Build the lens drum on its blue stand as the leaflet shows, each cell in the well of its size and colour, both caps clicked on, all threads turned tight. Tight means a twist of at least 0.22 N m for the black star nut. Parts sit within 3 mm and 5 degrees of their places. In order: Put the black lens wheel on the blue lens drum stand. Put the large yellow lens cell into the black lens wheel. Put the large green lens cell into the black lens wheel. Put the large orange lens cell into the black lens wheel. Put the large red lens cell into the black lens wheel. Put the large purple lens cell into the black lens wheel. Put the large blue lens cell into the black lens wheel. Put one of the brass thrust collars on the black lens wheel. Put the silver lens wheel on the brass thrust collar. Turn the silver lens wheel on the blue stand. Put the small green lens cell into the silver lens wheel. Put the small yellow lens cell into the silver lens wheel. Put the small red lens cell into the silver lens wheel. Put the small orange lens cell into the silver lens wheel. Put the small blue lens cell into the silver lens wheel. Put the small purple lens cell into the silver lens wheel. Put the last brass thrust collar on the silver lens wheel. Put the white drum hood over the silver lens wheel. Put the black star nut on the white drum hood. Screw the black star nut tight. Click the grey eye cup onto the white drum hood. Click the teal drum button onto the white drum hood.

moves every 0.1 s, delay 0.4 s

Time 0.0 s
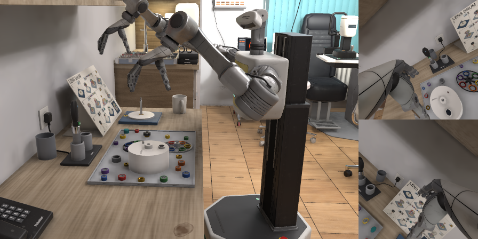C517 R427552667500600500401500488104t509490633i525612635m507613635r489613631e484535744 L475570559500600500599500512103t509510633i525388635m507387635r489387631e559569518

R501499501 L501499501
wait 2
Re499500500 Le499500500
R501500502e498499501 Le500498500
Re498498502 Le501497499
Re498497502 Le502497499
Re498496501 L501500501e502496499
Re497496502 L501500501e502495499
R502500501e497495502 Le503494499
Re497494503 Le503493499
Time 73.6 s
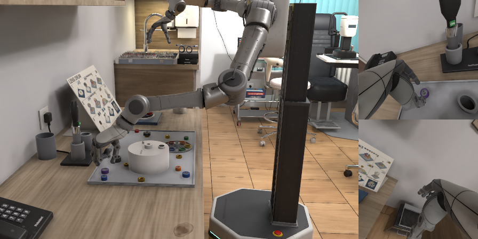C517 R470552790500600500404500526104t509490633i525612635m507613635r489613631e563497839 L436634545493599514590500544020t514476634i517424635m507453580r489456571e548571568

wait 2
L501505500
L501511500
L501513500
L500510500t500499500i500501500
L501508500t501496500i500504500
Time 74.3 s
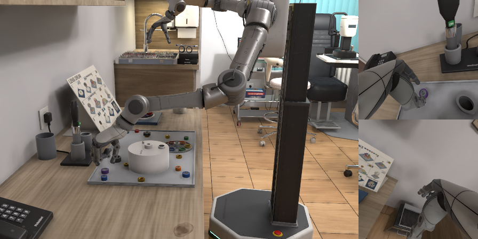C517 R469552790500600500404500526104t509490633i525612635m507613635r489613631e563497839 L436634546493599514590500544020t514476634i517424635m507453580r489456571e548571568

L501505500
Lt501496500i500505500
Li500505500
Lt501497501i500505500
L502499501i500502500
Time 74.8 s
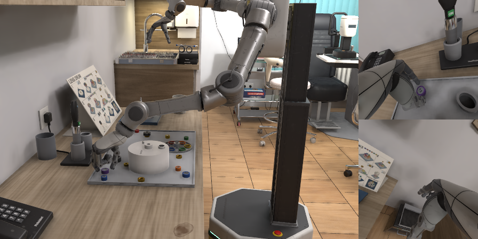C517 R469552790500600500404500526104t509490633i525612635m507613635r489613631e563497839 L436640546494599514590499543020t514475634i517424635m507453580r489456571e546573571

Lt500498500i500504499
Lt500492497i501510497m500500498r500500498
Lt501487495i502515495m500500496r500500497
Lt501485495i502515495r500500497
L501498500t501485496m500500497r500500497
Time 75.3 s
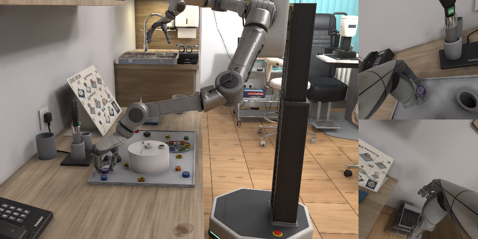C517 R469552790500600500404500526104t509490633i525612635m507613635r489613631e563497839 L436641546493599514590500543012t515470635i517430636m507453580r489456571e546573571

L501498499t501485497m500500497r500500497
Lt501485496m500500497r500500497
Lt501485496m500500497r500499497
Lt501485496m500500497r500499497
Lt501485496m500500497r500499497
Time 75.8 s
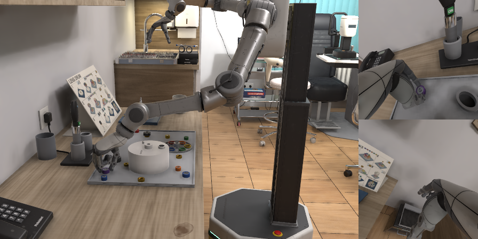C517 R469552790500600500404500526104t509490633i525612635m507613635r489613631e563497839 L436641546494599514590500543010t515470633i516432635m507453576r489456567e546573571

L501494502t501485496m500500497r500499497
L502485504t501485496m500499497
L504479513t501485496r500499499
L506479527500502500500t500485496m500499499r500499499
L507483541500504500500t500485496m500499499
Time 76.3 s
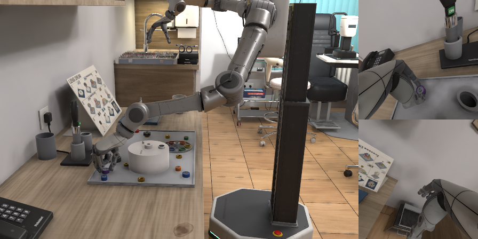C517 R469552790500600500404500526104t509490633i525612635m507613635r489613631e563497839 L436641546494599514590500543010t515469634i516432635m507453571r489455562e546573571

L508488551500506500500t500485496
L509492557501508500500t500485496
L510495559501510500500t500485496
L510496559501511500500t500485496
L511497558500511499500t500485496
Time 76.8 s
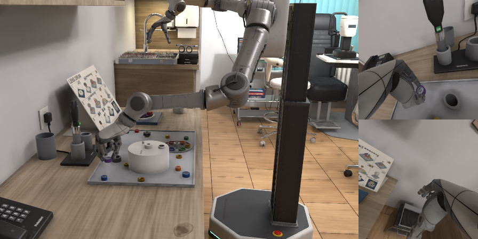C517 R470552790500600500404500526104t509490633i525612635m507613635r489613631e563497839 L437632555493599514591500541011t515469634i516432635m507452568r489454560e551574569

L511497559501512499500t500485496e499506508
L510497558501513500500t500485496e496505508
L510497558501513500500t500485496e495505510
L510497558501513500500t500485496
L510496558501514500500t500485496
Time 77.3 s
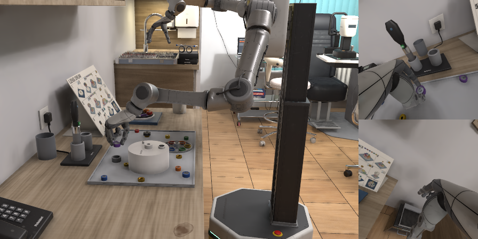C517 R470552790500600500404500526104t509490633i525612635m507613635r489613631e563497839 L441630585496599514596500526011t515469634i516432635m507451567r489454560e555580574

L510496557500514499500t500485496
L510497558500514499500t500485496
L510497558501513500500t500485496
L509496558501513500500t500485496
L510496557501513500500t500485496
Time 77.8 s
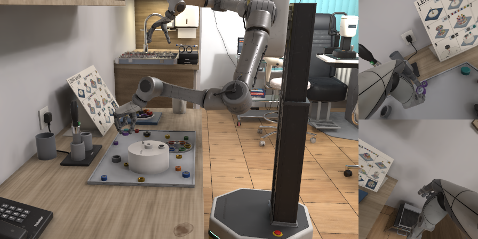C517 R469552791500600500404500526104t509490633i525612635m507613635r489613631e563497839 L444628615499599515600501504011t515469634i516432635m507451567r489454560e554583579

L510496557501513500500t500485496
L510497557501512500500t500485496
L510496557500511500500t500485496
L510496557500511500500t500485496
L510497557501510500500t500485496
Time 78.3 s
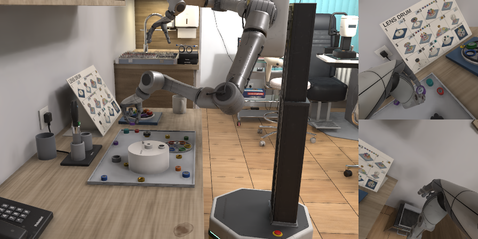C517 R470552791500600500404500526104t509490633i525612635m507613635r489613631e563497839 L447627642502599515598500482011t515469634i516432635m507451567r489454560e547587588

L510498557501509500500t500485496
L510499555500507500500t499485496
L509501551500505500500t499485496
L508505541501503500500t499485496e491502528
L506508529t499485496
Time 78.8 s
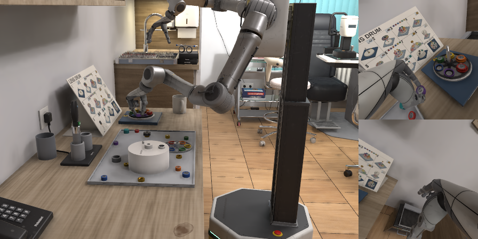C517 R470552791500600500404500526104t509490633i525612635m507613635r489613631e563497839 L451626675506599514592500461011t515469634i516432635m507451567r489454560e539589601

L504507516t499485496
L502504505t499485496
Lt499485496
Lt499485496
Lt499485496
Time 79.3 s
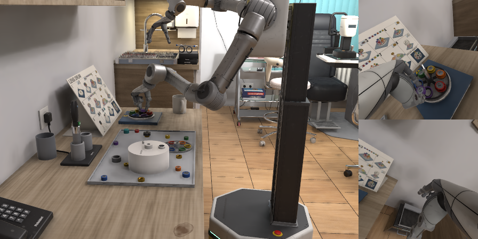C517 R470552791500600500404500526104t509490633i525612635m507613635r489613631e563497839 L454628699507599514589500454011t515469634i516432635m507451567r489454560e533591616

Lt499485496
Lt499485496
Lt499485495
L500499498t499485495
Lt499485496
Lt499485496
Lt499485496
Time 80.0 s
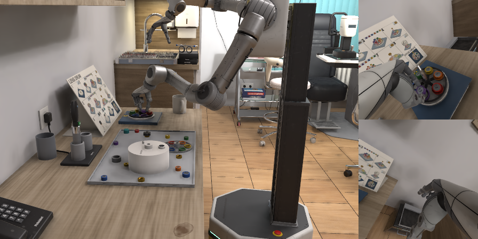C517 R470552791500600500404500526104t509490633i525612635m507613635r489613631e563497839 L454629701507599514589500454011t515469634i516432635m507451567r489454560e534591618

L501500499t499485496
L502504499t499485496
L502509499500500499500t499485496
L502510499t499485496
L501508499t499485496
L501505499t499485496
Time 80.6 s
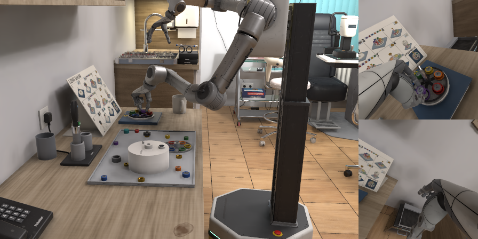C517 R470552791500600500404500526104t509490633i525612635m507613635r489613631e563497839 L454629700507599514589500454011t515469634i516432635m507451567r489454560e534591618

L500504499t499485496
L501502500t499485496
Lt498485496
L501500498t498485496
L500500497t499488497i502511497
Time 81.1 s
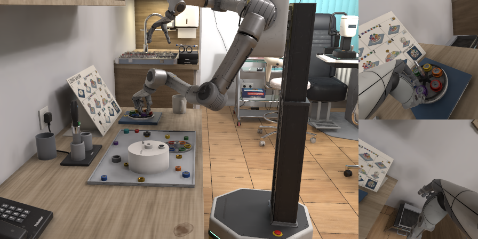C517 R470552791500600500404500526104t509490633i525612635m507613635r489613631e563497839 L455633701508599514589500454011t515469634i516432635m507451567r489454560e535592618

Lt500496499i501504499
L500499499t500501500i500499500
L501498499
Lt500501500
L501498499t500501500i500499500
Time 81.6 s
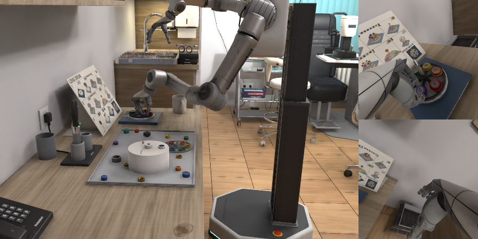C517 R470552791500600500404500526104t509490633i525612635m507613635r489613631e563497839 L455634701508599514589500454011t515469634i517432635m507451567r489454560e535592618

Lt500503500i500498500
Li500498500
Lt500501500i500497500m500501503r500501503
L501497499m500501506r500502506
L501489497i500498500m500501506r500503507
